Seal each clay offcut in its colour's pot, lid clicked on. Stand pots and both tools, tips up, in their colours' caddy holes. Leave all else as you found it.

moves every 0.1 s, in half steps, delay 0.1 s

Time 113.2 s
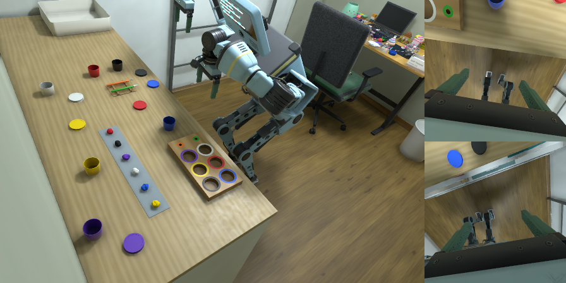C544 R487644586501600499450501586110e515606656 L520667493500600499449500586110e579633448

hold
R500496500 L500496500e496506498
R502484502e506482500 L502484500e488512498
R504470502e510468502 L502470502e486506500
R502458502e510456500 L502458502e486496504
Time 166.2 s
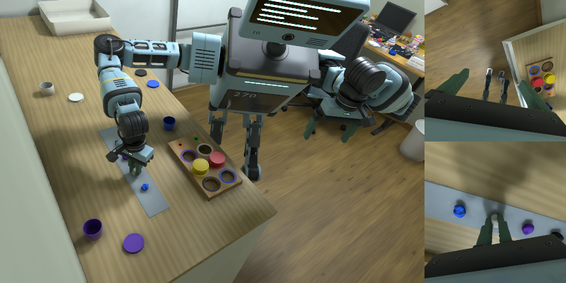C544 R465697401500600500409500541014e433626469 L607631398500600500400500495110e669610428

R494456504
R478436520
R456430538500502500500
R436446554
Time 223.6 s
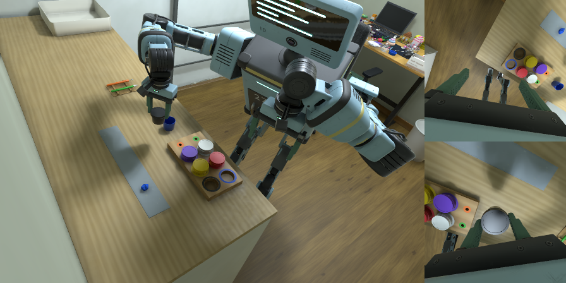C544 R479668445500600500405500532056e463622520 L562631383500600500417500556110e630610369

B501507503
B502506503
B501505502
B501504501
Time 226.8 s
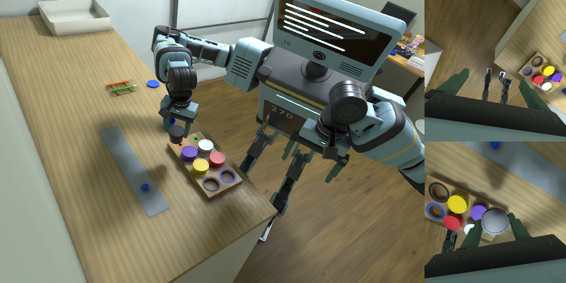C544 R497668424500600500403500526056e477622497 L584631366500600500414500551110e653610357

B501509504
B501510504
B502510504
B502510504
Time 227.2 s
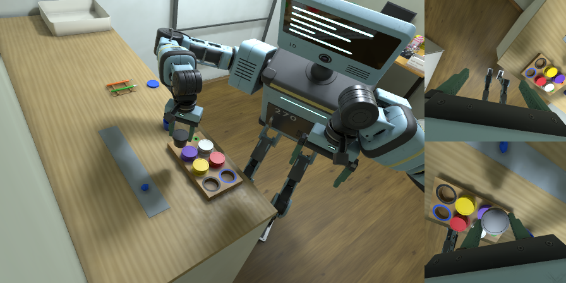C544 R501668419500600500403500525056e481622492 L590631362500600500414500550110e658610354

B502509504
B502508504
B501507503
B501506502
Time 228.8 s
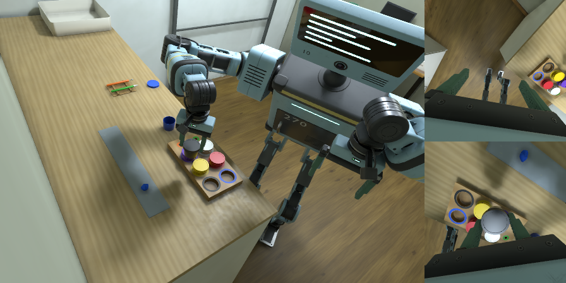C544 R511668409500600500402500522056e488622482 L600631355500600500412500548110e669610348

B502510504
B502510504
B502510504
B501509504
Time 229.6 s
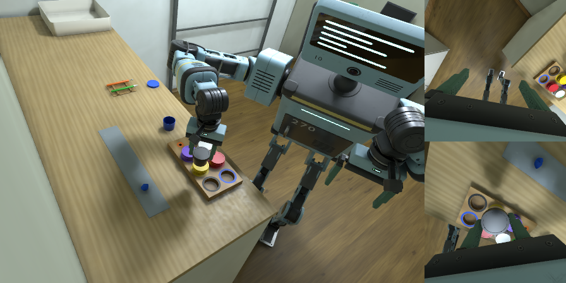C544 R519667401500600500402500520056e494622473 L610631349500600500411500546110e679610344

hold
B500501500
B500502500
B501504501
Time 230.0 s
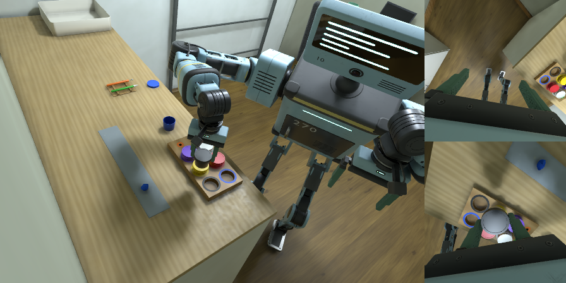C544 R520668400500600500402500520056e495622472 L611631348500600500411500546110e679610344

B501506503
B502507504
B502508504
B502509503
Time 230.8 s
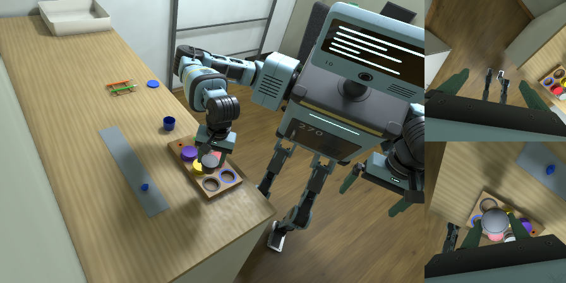C544 R526667394500600500402500518056e500622466 L618631344500600500410500544110e687610341

B501504501
hold
hold
R502518502
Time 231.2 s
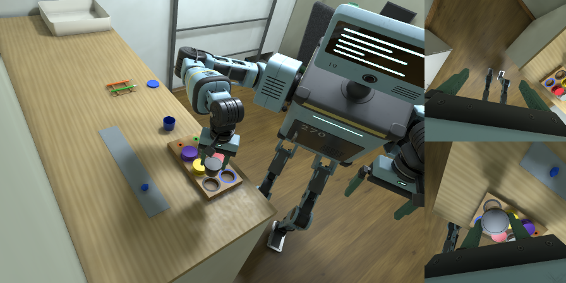C544 R528667392500600500402500517056e501622464 L620631342500600500410500544110e689610340

R508540502
R514562504
R514572504500498500500
R510568504
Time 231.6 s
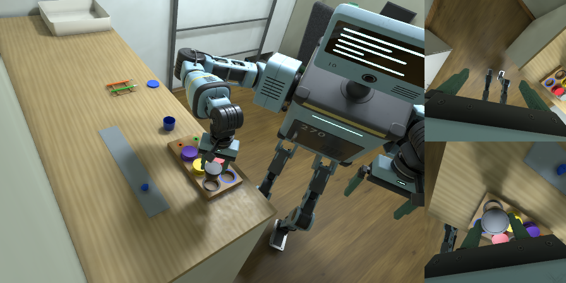C544 R529675393500600500402500517056e501624464 L620631343500600500410500544110e689610340

R506554502e500510496
R502538500e500504498
R500528500500500500510
R500516500500500500508
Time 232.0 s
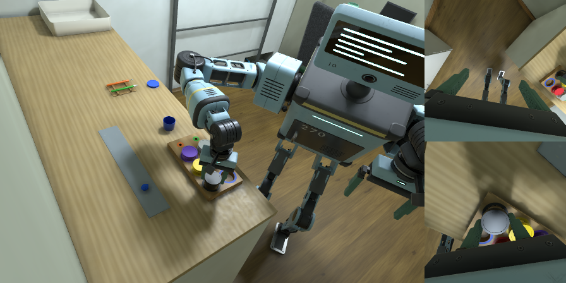C544 R531688394500600500401500517056e501627464 L620631343500600500410500544110e689610340

hold
hold
hold
hold
R500480500
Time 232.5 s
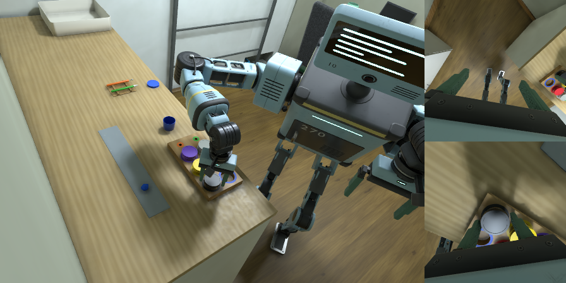C544 R531690394500600500401500517064e501627464 L620631343500600500410500544110e689610340

R494464496
R472464474500502500500
R448474450
R432486436500502500500e506498460
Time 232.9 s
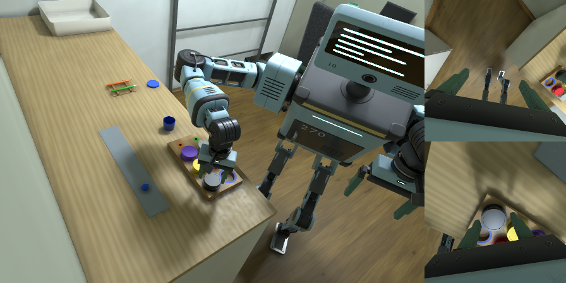C544 R528684391500600500401500517064e501625463 L620631343500600500410500544110e689610340

R426494436500504500478e508504456
R418500444500506500500
R412500458
R406500482498504502500
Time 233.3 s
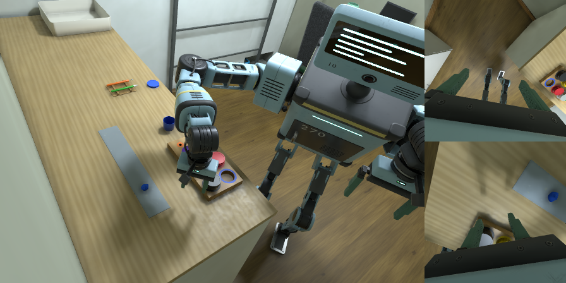C544 R512682378501600500402501520047e503625454 L620631343500600500410500544110e689610340

R402500504498506502500
R402500526
R408504540500504500500e494510526
R418510542e494514528
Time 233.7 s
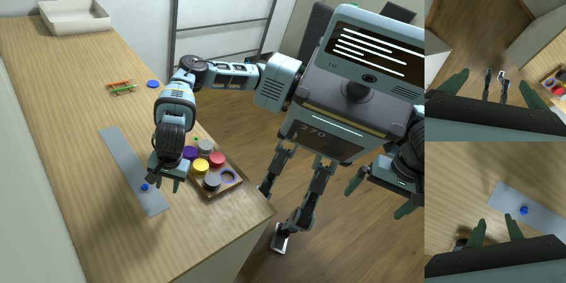C544 R489682379501600500403501523042e502625456 L620631343500600500410500544110e689610340

R430514538500502502500e494510522
R454516524500502502500e498508516
R478520512
R490512504
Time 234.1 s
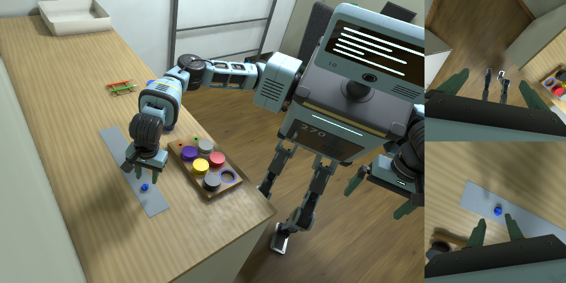C544 R477685386500600500403500525042e502627459 L620631343500600500410500544110e689610340

hold
R500500500
hold
hold
hold
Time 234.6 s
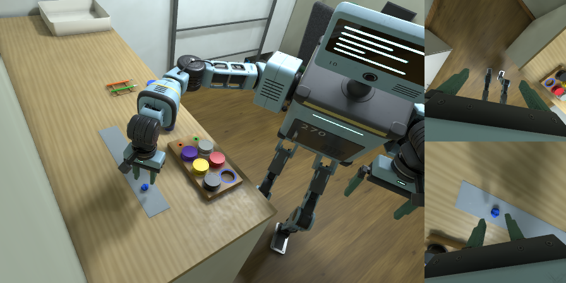C544 R476686386500600500403500525042e502628459 L620631343500600500410500544110e689610340

hold
R502500498
hold
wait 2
R500512502
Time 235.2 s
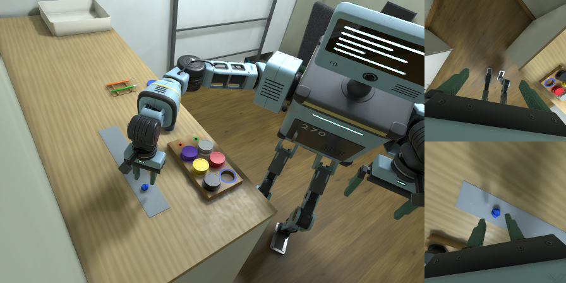C544 R476686386500600500403500525042e502628458 L620631343500600500410500544110e689610340

R500528502
R498540502
R498544500
R500534500
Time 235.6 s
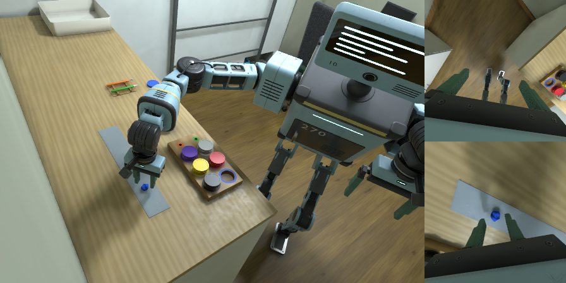C544 R476694386500600500403500525042e502630458 L620631343500600500410500544110e689610340

R500522500e500496498
R500510500
hold
hold
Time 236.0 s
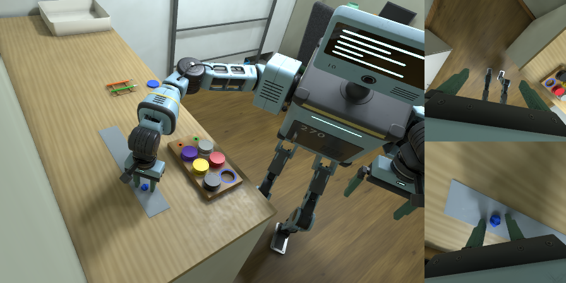C544 R476697387500600500403500525042e501630458 L620631343500600500410500544110e688611340

R500500500500500500469
hold
hold
hold
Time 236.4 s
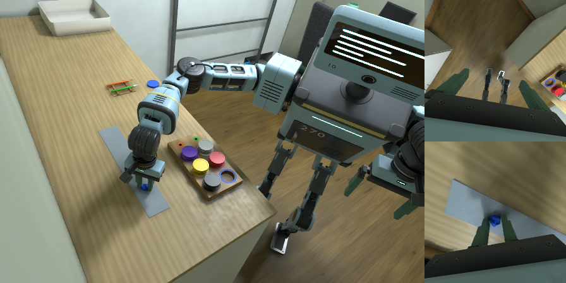C544 R476697387500600500403500525016e502630458 L620631343500600500410500544110e688611340

hold
R500502500
R500502500500500500495
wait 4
R500482502
R500458506
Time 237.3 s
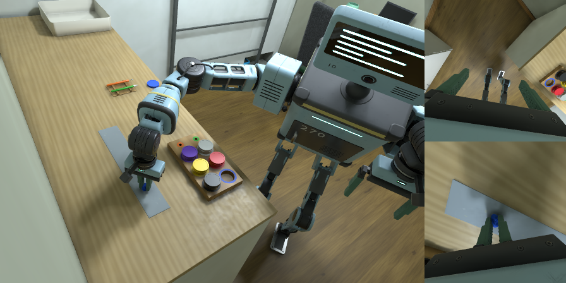C544 R476697386500600500403500525013e502630458 L620631343500600500410500544110e688611340

R504438524500506500500
R506432550500512500500
R510444578500514500500
R512466596500516498500
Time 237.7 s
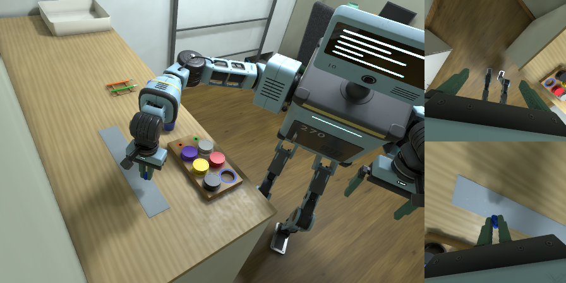C544 R477684394499600499405500530013e500625470 L620631343500600500410500544110e688611340

R512484604502518498500
R512494606502518498500
R514500608502518500500
R514502608500520500500
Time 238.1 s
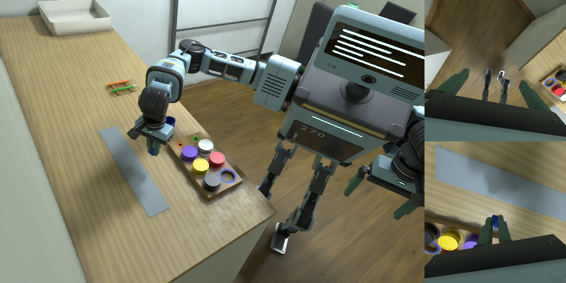C544 R480680416500600500410500543013e502628493 L620631343500600500410500544110e688611340

R514500606500520498500
R514500606502518498500
R514502606502518500500e540538590
R514502604500516500500e548534588
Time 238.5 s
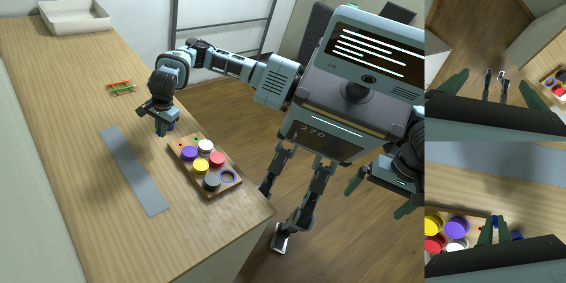C544 R483680437500600500416500554013e507635509 L620631343500600500410500544110e689611340

R514502600502514498500e548528576
R510500588502512498500e546530562
R508500564500508500500e538522546
R506500540e524514526
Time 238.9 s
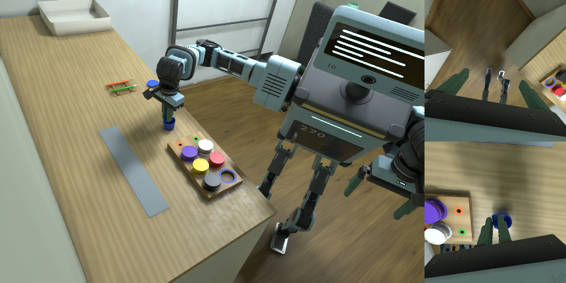C544 R486680458500600500422500563012e517642526 L620631343500600500410500544110e688611340

R502502518
R500500504
hold
hold
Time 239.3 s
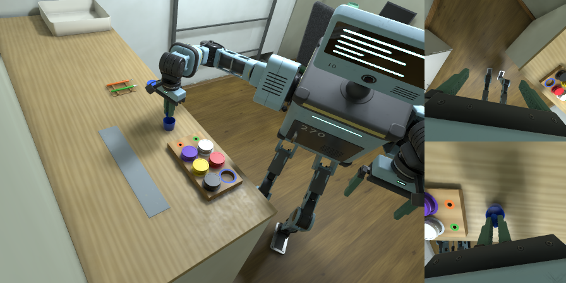C544 R486680463500600499423500564012e521644530 L620631343500600500410500544110e689610340

R504514502
R506530504
R506538504
R502538502
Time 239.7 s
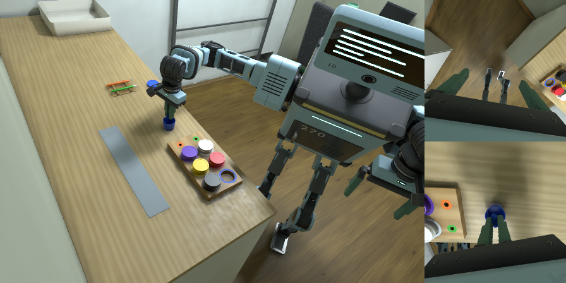C544 R487684464500600500423500564012e522644530 L620631343500600500410500544110e689610340

R500532500500500500496
R500524500500500500510
R500512500500500500509
hold
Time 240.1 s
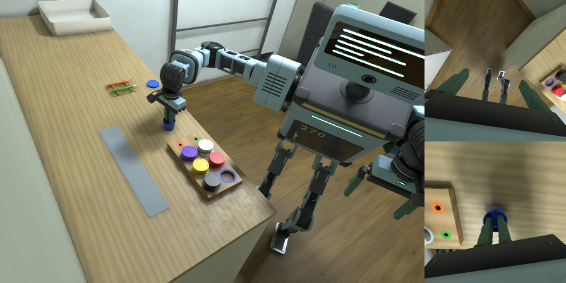C544 R487691464500600500423500564018e523645531 L620631343500600500410500544110e689610340

hold
R500500500500500500493
hold
R500500500500500500503
